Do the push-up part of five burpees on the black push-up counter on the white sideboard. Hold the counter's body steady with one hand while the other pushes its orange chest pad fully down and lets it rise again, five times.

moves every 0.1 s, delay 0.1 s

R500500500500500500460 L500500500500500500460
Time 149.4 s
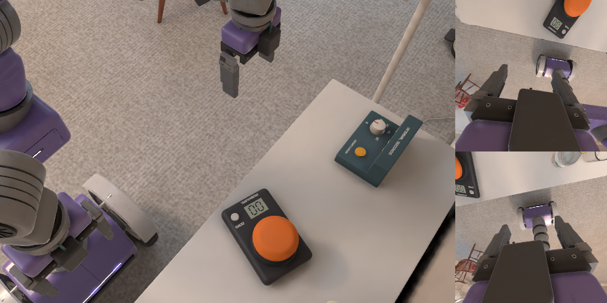C559 R448651296500600500436500423094e381560298 L512646378500600500436500423094e444563398

R504506504499498498460 L502503494500501500460
R510517511498496495460 L504509485499503499460
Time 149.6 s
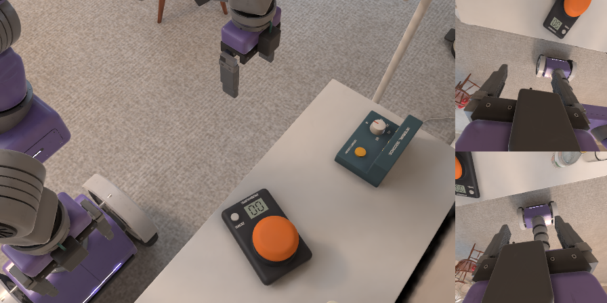C559 R448651296500600500437500423094e381560298 L512646378500600500436500423094e444563398

R516528518498493493500 L507515474499506499500
R520536522497491490460 L510520467498508499460
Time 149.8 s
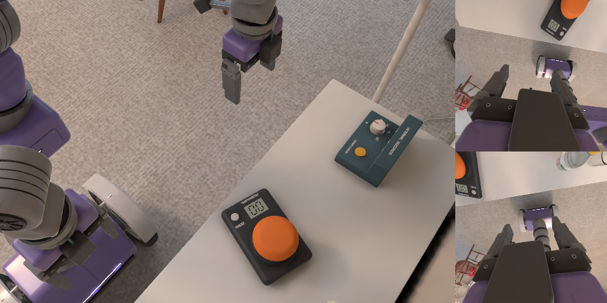C559 R451656299505600498440501420076e382561299 L513648373501600499434500425082e446564397

R523541525496489489460 L511523463498508499460
R524542525496489488460 L510524463498508498460
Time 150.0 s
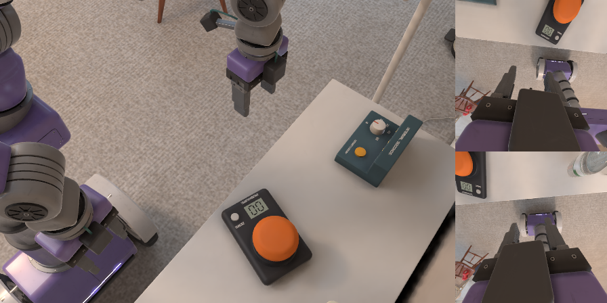C559 R456664304512599496446504416054e386563302 L515653366501600498430499429053e449566394

R525541525496489488460 L510524463498509498460
R526541525496489488461 L510525464498509498469
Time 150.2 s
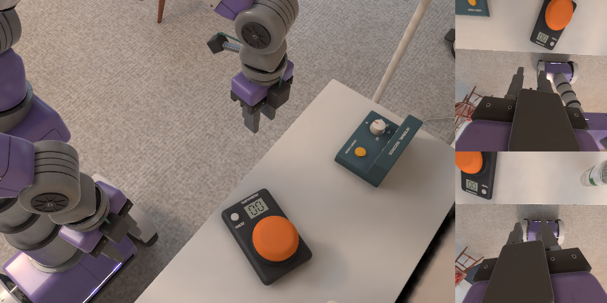C559 R461673309521598495453505412032e391566305 L517658358502600496425499433024e453570390

R528541524496489488500 L510527464498509499500
R529540523496489487500 L510528466498508499500
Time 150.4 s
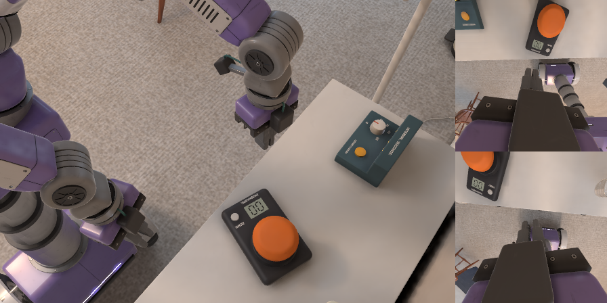C559 R466682314529595494461506408003e397570311 L520663350503600495421499439000e456574386

R532538522496489487500 L510528466498508498500
R534537521496489488500 L509528467498508498500
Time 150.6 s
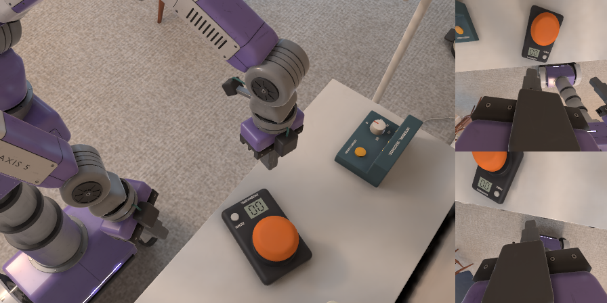C559 R473691319538592494469506405000e403576318 L522670343503600493417499444000e460579382

R538535519496489488500 L508530468498509498500
R542532517496489487500 L509532469498509498500
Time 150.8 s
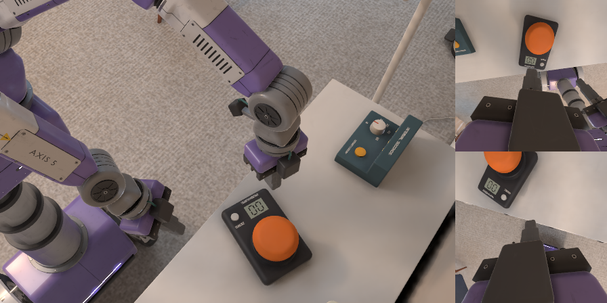C559 R480699324546589495478506403000e408583327 L523676336504600492414499449000e463584378

R544526514496489488500 L508532471498508498500
R544520511496490489500 L507530474498507499500
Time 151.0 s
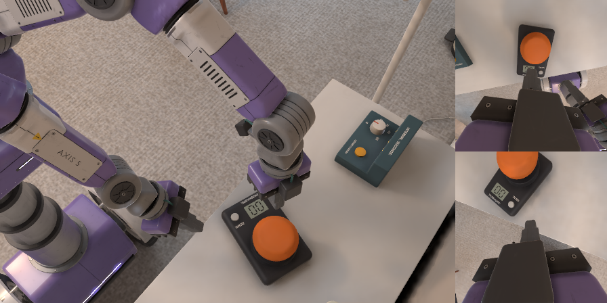C559 R489705327554584496486505401000e413593333 L525683329504599490411499455000e466590374

R540514507497492490500 L506526478498507499500
R535509505497493491500 L504523483499506499500
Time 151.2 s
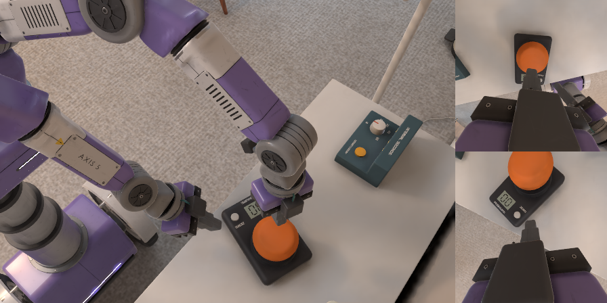C559 R498709329560580498493503400000e416602336 L527689324504599489409499460000e468597370

R527504502498495493500 L503517488499504498500
R519501501499497495500 L502512491499502499500
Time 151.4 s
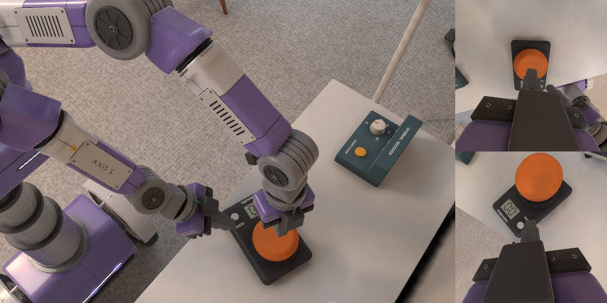C559 R505711330564576500498501400000e418609336 L527694320504599488407500463000e469602367

R511500500499498497500 L502506495499501500500
hold
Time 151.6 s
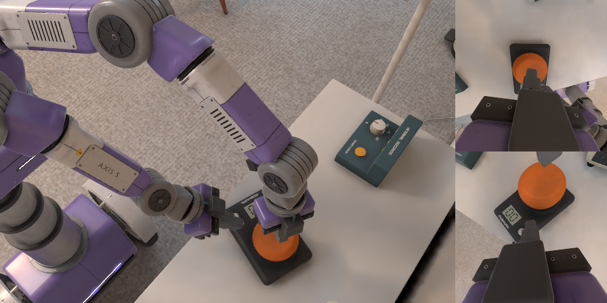C559 R508711330567575501500501400000e418612336 L528696319505599487406500465000e470605366

hold
R501499500
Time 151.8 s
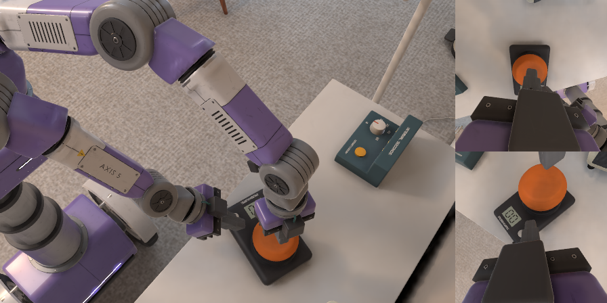C559 R509711330567574500501500400000e419613336 L528696319504599487406500465000e470606366

hold
L500501500
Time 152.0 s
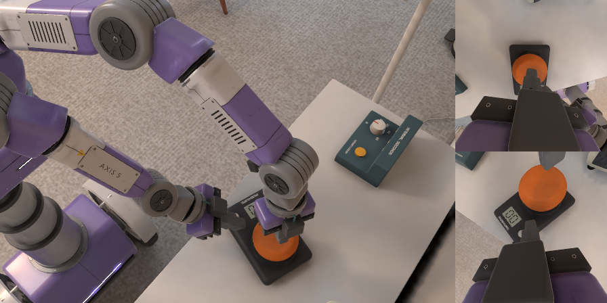C559 R509711330567574500501500400000e419613336 L528696319505599487406500465000e470606366

R502503500 L500502500
R504508501 L499504501
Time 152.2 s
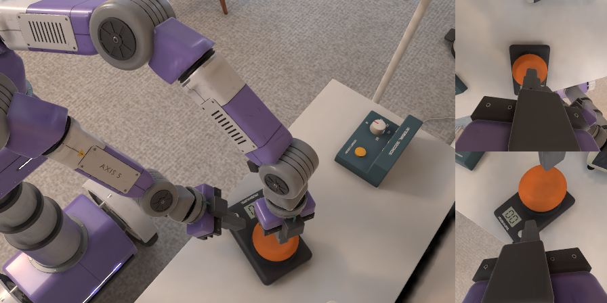C559 R509711330567574500501500400000e419613336 L528696319505599487406500465000e470606366

R505511501 L499506501
R503511501 L500507500
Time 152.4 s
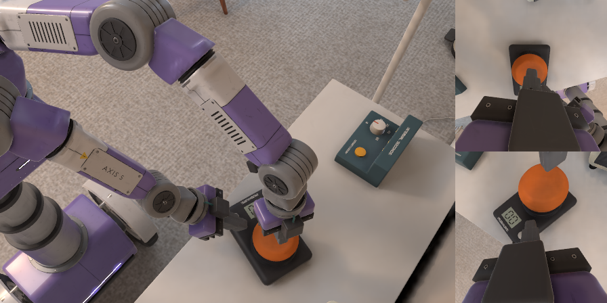C559 R510713331567574500501500400000e419615335 L528697319505599487406500465000e470606366

R501509500 L500506500
R500509500 L500504501
